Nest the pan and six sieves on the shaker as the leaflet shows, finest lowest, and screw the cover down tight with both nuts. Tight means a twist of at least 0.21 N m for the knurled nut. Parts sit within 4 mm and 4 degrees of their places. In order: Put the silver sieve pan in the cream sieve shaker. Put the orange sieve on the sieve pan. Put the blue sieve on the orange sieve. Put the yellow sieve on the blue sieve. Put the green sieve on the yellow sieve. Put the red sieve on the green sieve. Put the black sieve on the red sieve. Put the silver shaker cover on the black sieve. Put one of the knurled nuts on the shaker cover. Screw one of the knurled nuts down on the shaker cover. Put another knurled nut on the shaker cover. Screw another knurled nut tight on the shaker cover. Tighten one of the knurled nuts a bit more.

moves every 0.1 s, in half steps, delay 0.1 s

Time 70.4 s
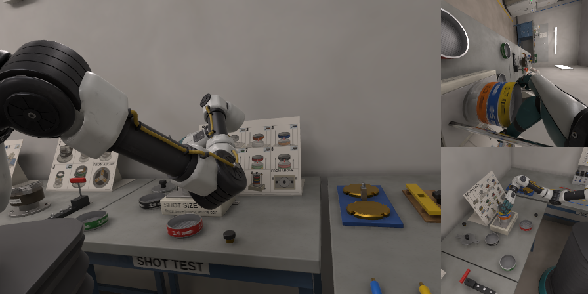C510 R469552487482575564402492483096t515482619i521612621m504612622r487613618l472610598e490540389

R477454469502496494500
R464458462503490488500
R440466457505482484500
R418476456505478486500
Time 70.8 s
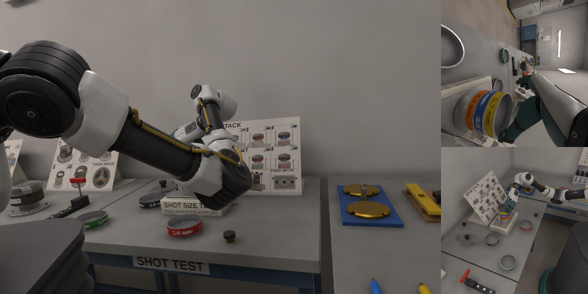C510 R463543481484575564402498478096t515482619i521612621m504612622r487613618l472610598e493540387

R402492463504478490500
R395504473502478494500t500498499i500502499m500502499r500502499l500502499
R393518483502478498500
R396526489502480502500i500502499
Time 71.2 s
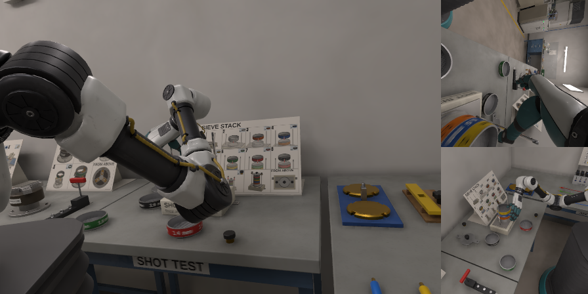C510 R443543474478574563407505463096t515481619i521613620m504613622r487614618l471611597e482547389

R398536493500480504500
R402542495498480506500
R402546497498482506500
R404548497498482506500
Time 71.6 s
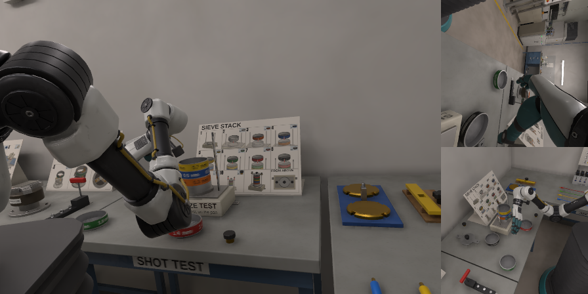C510 R422552473467574559414502450096t515480618i521614620m504614621r487615617l471612597e461555393

R406548500496482506500
R408550500496482506500
R406552502496480506500
R408554502496480504500
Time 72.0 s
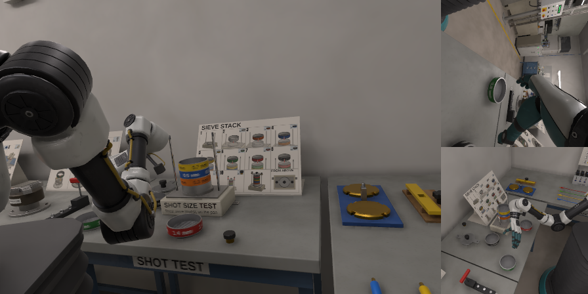C510 R402563473456573552421497439096t515480618i521614620m503614621r487615617l471612597e441557393

R416552502496482502500
R428550503496482500500
R446542503496484500500
R460534504498488500500
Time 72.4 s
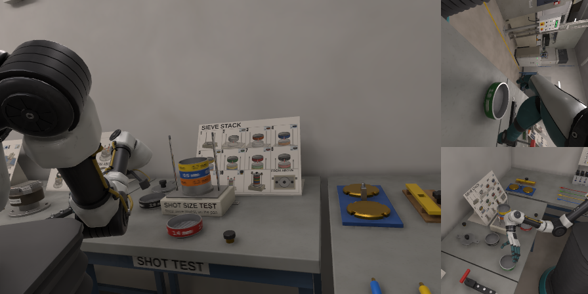C510 R385575473449574543431494428096t515480618i521614620m503614621r487615617l471612597e428554395

R478518501
R492504500500498500500
hold
hold
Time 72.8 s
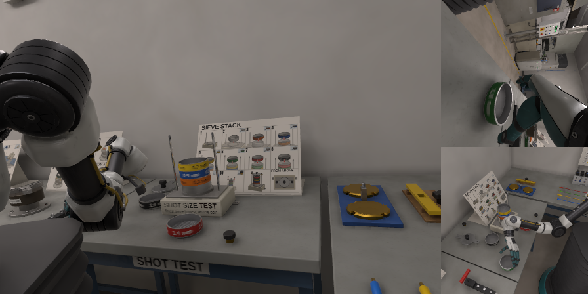C510 R381578474447575540434493425096t515480618i521614620m503614621r487615617l471612597e424552397

R494504500500488498500
R492514502500478498500
R492520502500482500500
R498524498
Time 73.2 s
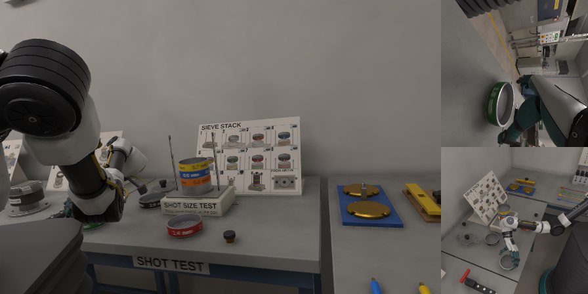C510 R380581474444575535441493419096t515480618i521614620m503614621r487615617l471612597e424548401

R500526496
R500524498
R498514498
hold
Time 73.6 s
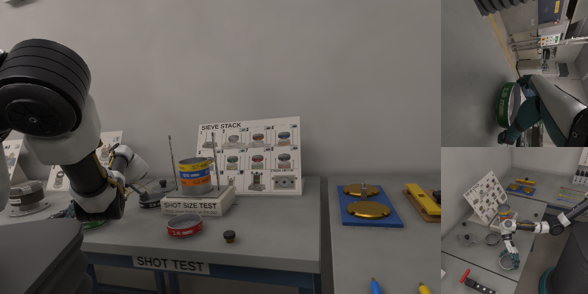C510 R380587474443575534442493419096t515480618i521614620m504614621r487615617l471612597e425548402

hold
Rt500511506i500488506m501487504r500488504l501490507
Ri500487506
Rt500511504i500486504m500489503r500490503l500490506
Rt501500500i500500499m500493501r500492501l500492504
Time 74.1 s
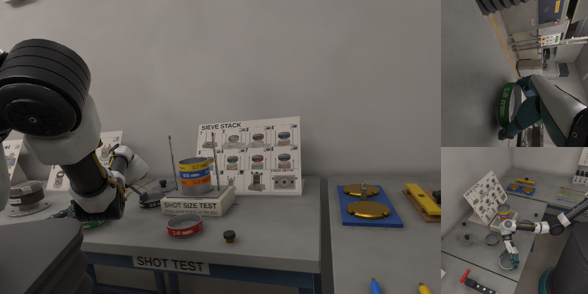C510 R380587474443575534442493419096t515486622i521608623m504604624r487605620l472604602e425548402

Rt500510503i500497501m500497501r500496501l500498501
Rt501526505i499491503m500492501
Rt501543504i499479505m500488501
Rt501545502i499475505m501484500
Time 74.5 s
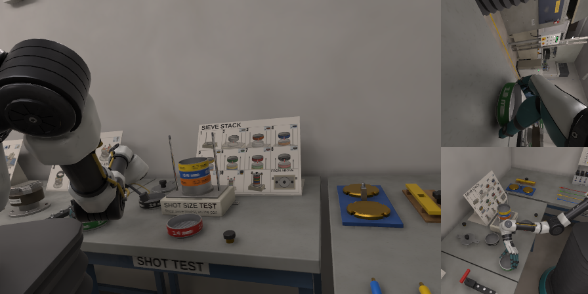C510 R380587474443575534442493419096t515489623i521606624m504603625r487599622l472599605e425548402

Rt501545502i499471506m501480500r500497500l500497501
hold
Ri499469506
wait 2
R504476500500504500500t500546502i499470506m501482500
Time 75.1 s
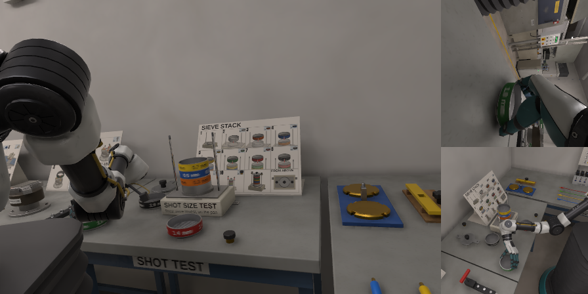C510 R380587474443575533442493419096t515490624i521607624m503603626r487597622l472596606e425548402

R512454501502510500500
R532436500502518500500
R556430495500524500500
R574426496500526500500
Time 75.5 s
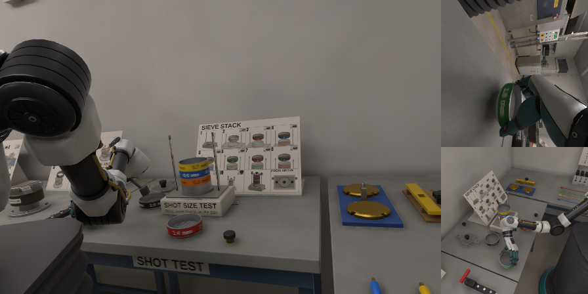C510 R383579475446575538437493423096t514490623i522607624m504603626r487597622l472596606e426550399

R582430496500526500500
R588434496500524500500
R590436492500520500500t503546502i497470505
R590436492500516500500
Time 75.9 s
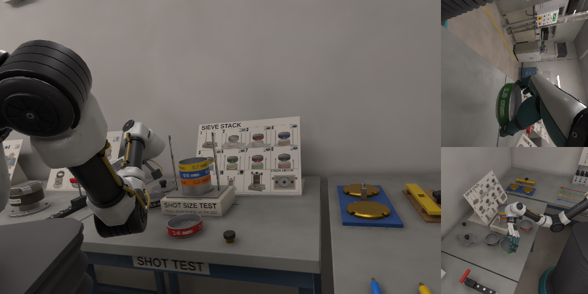C510 R401565474454575547423493436096t514490623i522607624m504603626r487596622l472596606e439555396

R591436490500514500500
R593438490500514500500
R595438490500514500500
R594442492500514500500
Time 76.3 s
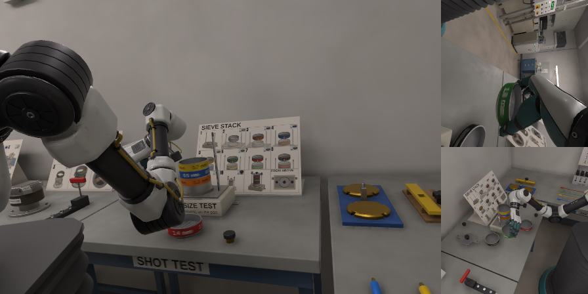C510 R421552473459575552417493445096t515490623i521605624m503603626r487596622l472596606e460553395

R594444494502514500500
R596450499502516500500
R600454503500518500500
R600468513500520500500
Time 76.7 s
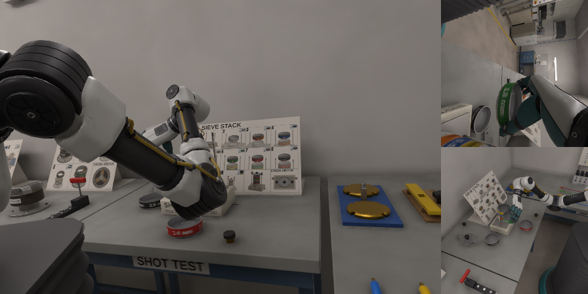C510 R442541473465575557411493455096t515490623i521605624m503603626r487596622l472596606e483545391

R597482527500520500500
R584500544500522500500
R564512553500522498500
R542518550500518498500m502482499
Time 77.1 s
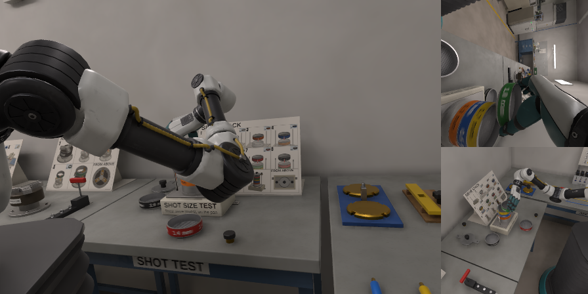C510 R462538478474575560405492468096t515490623i521605624m503603626r487596622l472596606e494536389

R524516539502514498500
R511508523
hold
hold
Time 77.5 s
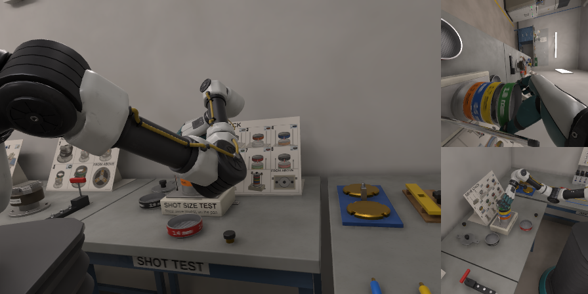C510 R469542487480575563403493478096t515490623i521605624m504603626r487596622l472596606e491535393

hold
R494502498498502502500
R492508498
R492510496498500502500
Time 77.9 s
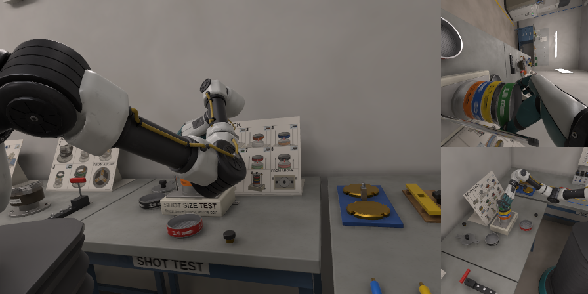C510 R469542487481575563403493479096t515490623i521605624m504603626r487596622l472596606e490536393

R496508496
R498508498
R498508498
hold
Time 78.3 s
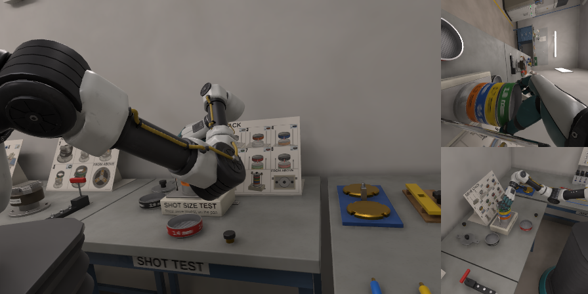C510 R469545487480576562403492479096t515490623i521605624m504603626r487596622l472596606e490537392

R500498498t500534504i498479505m502487500l500499501
Rt500511502i499493502m501495500l500501500
Rt500499500i500501500m500501500r500501500
Rt500497500i500502499m500503500r500504500l500503499
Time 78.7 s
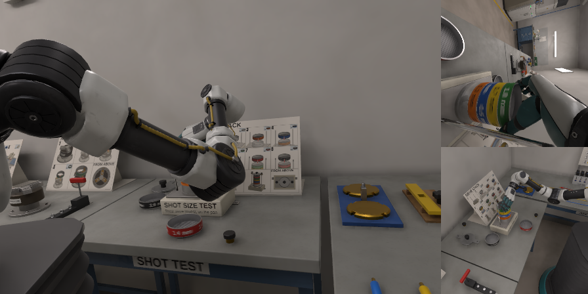C510 R469546487480576562403492479096t514489623i521607624m504603626r487596622l472597606e490537392

Rt500496499i500505497m500505499r500506500l500505498
Rt501492496i500508494m500509496r500514497l500510494
Rt501493496m500507497r500512496l501510494
Rt501497498i500501500m500504498
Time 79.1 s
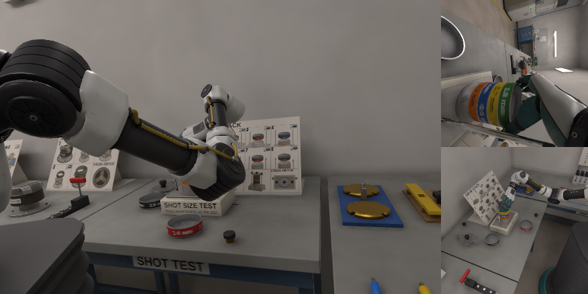C510 R469546487480576562403492479096t515482620i522613619m504611623r487608621l472605602e490537392

Rt500501500i500497503l500504497
hold
Rl499501499
Rl499502498
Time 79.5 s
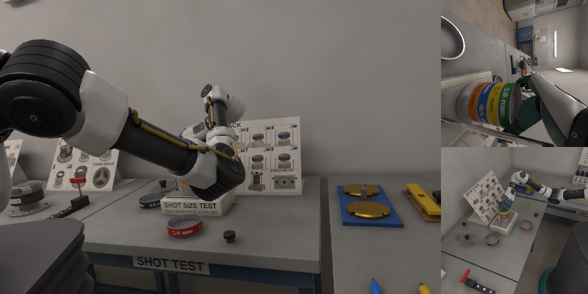C510 R469546487480576562403492479096t515481620i522612621m504613622r487612618l473608600e490537392

hold
R496494496
R493478488i500500499
R489460479
R484458465502498496500
R480468451502494490500
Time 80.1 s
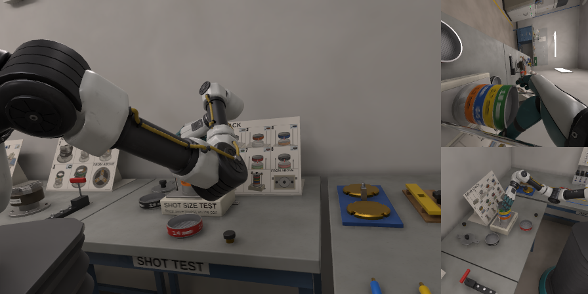C510 R468542485480576562403492479096t515481620i522611621m504613622r487612618l473608600e492536391

R481480433503492484500
R484492419501488482500t500498499i500502499m500502499r500503499l499504497
R488522415499482488500
R494552420496478494500
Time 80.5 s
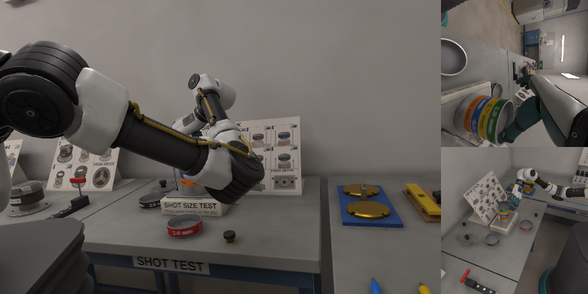C510 R465538473484576563404502473096t515481619i522612620m504613622r487613618l472608600e500535382

R495574428494476500500l499503497
R497584436494476504500
R497588444494476508500
R497590446496478510500
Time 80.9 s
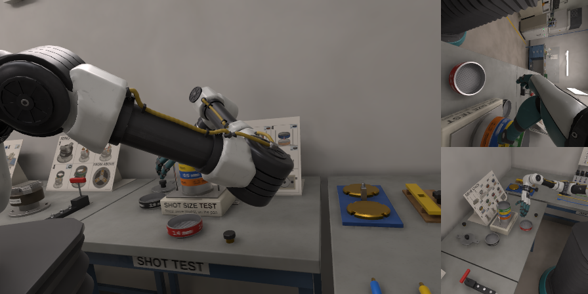C510 R464553457476579557409503458096t515480619i522614619m504615621r487615617l472610599e509532368

R496586452498480510500
R498578460500482510500
R493564472502486510500
R493550484502490508500
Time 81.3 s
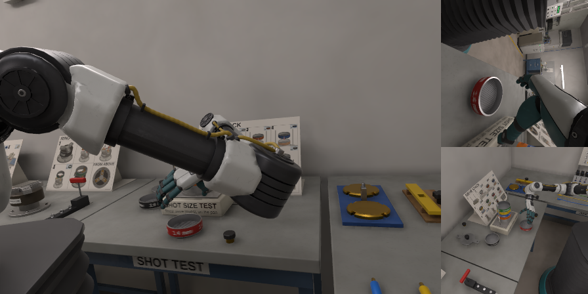C510 R463571447462577551417496445096t515480619i522614619m504615621r487615617l472609599e510535360

R494528492500494504500
R496508496500498502500
hold
hold
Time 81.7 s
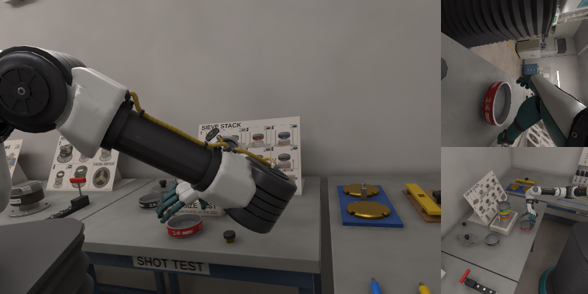C510 R462578445456575550420492441096t515480619i522614619m504615621r487615617l472609599e507539359

R498516500500504498500
R496536500500508498500
R496540498
R498530498500504498500
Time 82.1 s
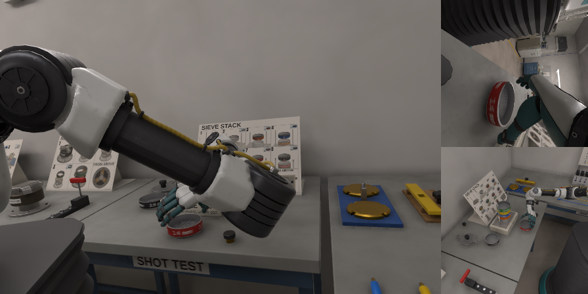C510 R462582445458575551418493443096t515480619i522614619m504615621r487615617l472609599e506541358

R498514498
R496504498500500500500
hold
R498496500t500505503i499495503m500492504r500493504l500492505
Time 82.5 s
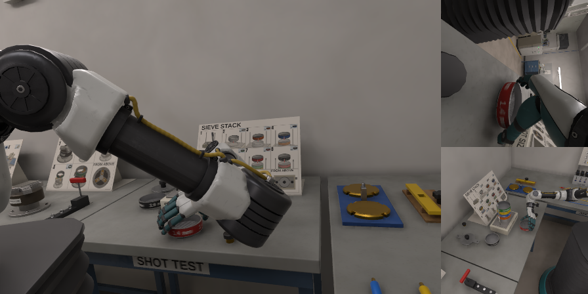C510 R462587445459575552417493445096t515480619i522614619m504615621r487615617l472609599e504543357

Rt500513506i499490506m500486504r500487504l500486508
Rt500513505i500489505m500487503r500487503
Ri500488503m500489501r500490501
Rt500508502i500496501m500497500r500497501l500505498
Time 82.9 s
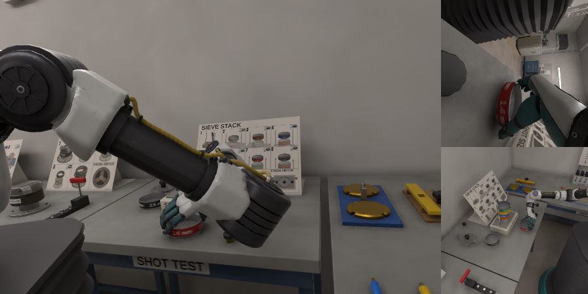C510 R462587445459575551417493444096t515486622i521608623m504604625r487603621l473595607e504544357

Rt500525505i499491503m500494501
Rt500543503i499484504m501489501
Rt501545502i499477505m501485501
Rt501545501i499471506m501480500r500498500l499500500
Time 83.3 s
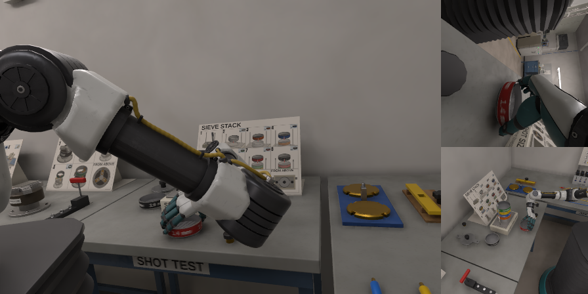C510 R462587445459575551417493444096t515492624i521608623m503605625r487600622l473599605e504544358

Rt501542501i499470506m501479500r500497500l500499501
Ri499469506
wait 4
R500500502
hold
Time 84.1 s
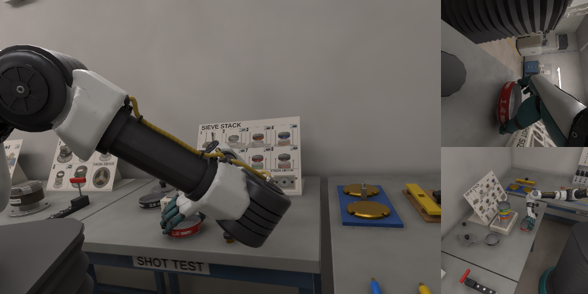C510 R462587445459575551417493444096t515493624i521608623m503605625r487597622l473598606e504544358

hold
hold
R498476502
R496450504
R493424512
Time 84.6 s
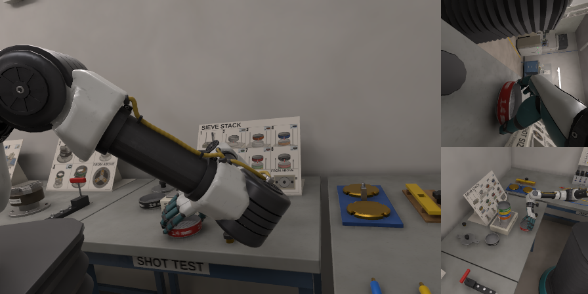C510 R462585445459575551417493445096t515493624i521608623m504605625r487597622l473598606e504543358

R491412518500502500500
R489402522500504500500
R489396525500506500500
R489394529500506500500
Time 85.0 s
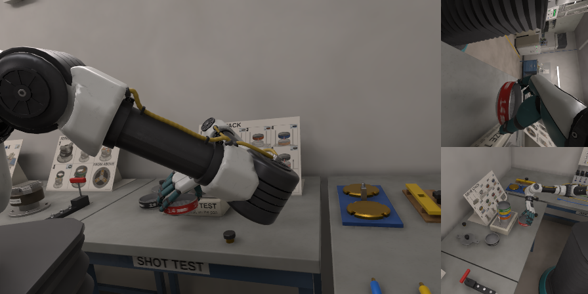C510 R460568448460576552416493446096t515493624i522608623m504605625r487597622l473598606e509535361

R488394531500506500500
R488396533502508500500t500542501i498469506m501479500
R492400540502512500500
R500410552500516500500
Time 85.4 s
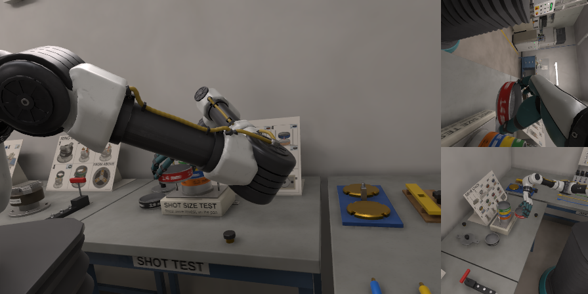C510 R459547455463576554414493450096t515493624i522608623m504605625r487597622l473598606e509531369

R507426566500518500500
R516452583500522500500
R524480591502524500500
R530502588502522500500
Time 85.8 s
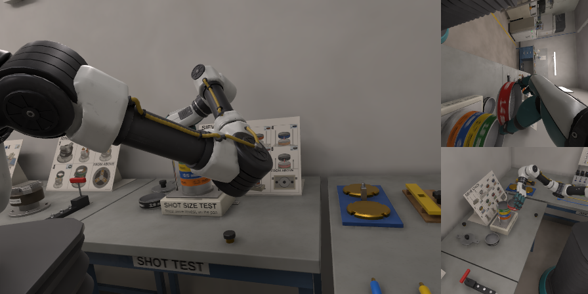C510 R461532469470576558408493462096t515492624i521608623m504605625r487597622l473598606e501532384

R533514574500520498500
R531516556500518498500
R526514539502514498500
R515508519
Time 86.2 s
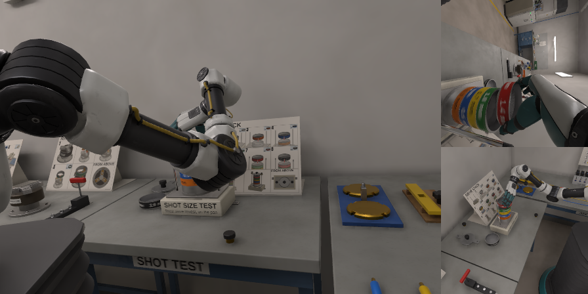C510 R468534486478576561403492475096t515492624i521608623m504605625r487597622l473598606e491533395

hold
hold
hold
Rt501542502i498468506
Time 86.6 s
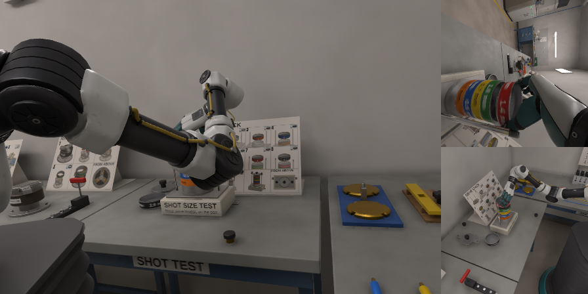C510 R470536488480576563403493478096t515492624i521608623m504605625r487597622l473598606e490533396

hold
hold
R498494496
hold
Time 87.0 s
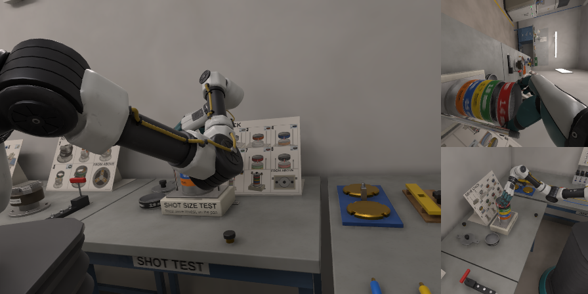C510 R470536489481576563403493478096t515491624i521607624m504603626r487597622l473598606e490533396

hold
hold
R494502496498502502500
R492508494496502504500
R494510494496500504500
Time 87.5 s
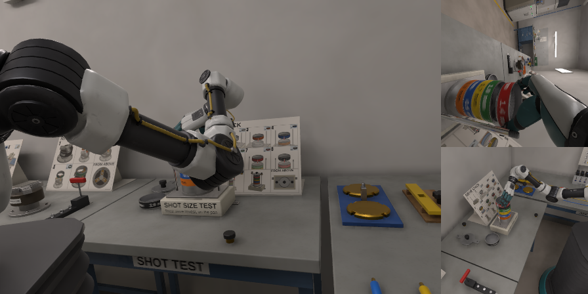C510 R470536488481576562403493479096t515490624i521607624m504603626r487597622l473598606e490533396

R496508494t502544502m501482500
R498508496
R498508496t502533504i498478505m501486501
Rt500511502i499493502m500495500
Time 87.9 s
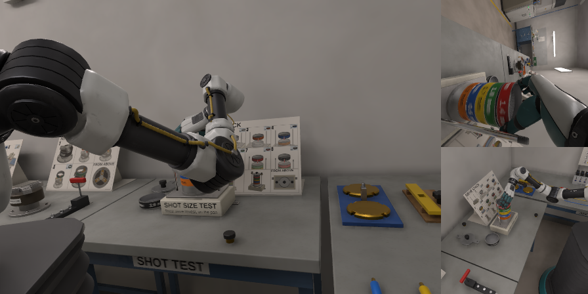C510 R469539488479577561403491479096t515491624i521607624m504603626r487597622l473598606e490534395

Rt500499500i500501500m500501500r500501500l500501500
R498498498t500497499i500503498m500503499r500504500l500503499
Rt500496499i500504497m500505498r500506500l500504498
Rt501493496i500508495m500509496r500513497l500507496
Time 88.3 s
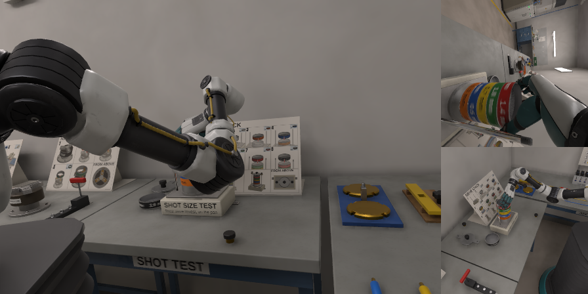C510 R469540487479577561403491479096t514486622i521609623m503605625r487599622l472599605e490534395

Rt501493496i500505497m501507497r500511496
Rt500497497i500499500m501503498l500504497
Rt500501500l500504497
Ri500497502m500499500
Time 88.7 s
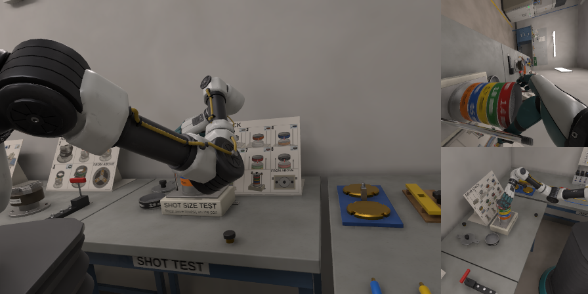C510 R469540488479577561403491479096t515480619i521614619m504613622r487612618l472605602e490534395

Rl499507496
hold
Rl499503498
R496494496
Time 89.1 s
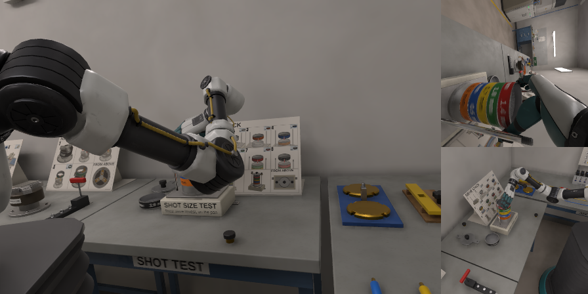C510 R469540488479577561403491479096t515482620i521612621m504612622r487612618l472610598e490534395

R493478488
R487462479
R479456471500502494500
R470460467501504488500
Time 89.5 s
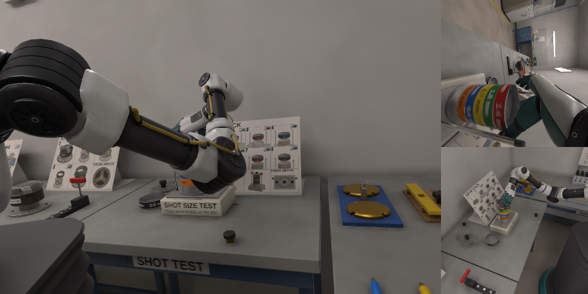C510 R468536486479577561403491479096t515482620i521611621m504612622r487612618l472610598e491534394

R448468459501508484500
R426474456501512484500
R408486466503516486500
R397498479504516490500t500498499i500502499m500502499r500503499l500502498
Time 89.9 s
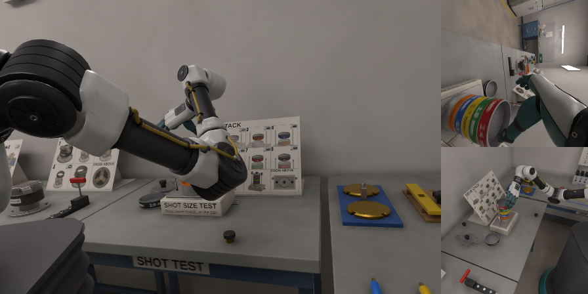C510 R459530478491578562401501484096t515482620i521611621m504612622r487612618l472610598e490538392

R398512497504516496500
R407526512504516502500i500502499
R421544528502516504500
R432560539502516506500
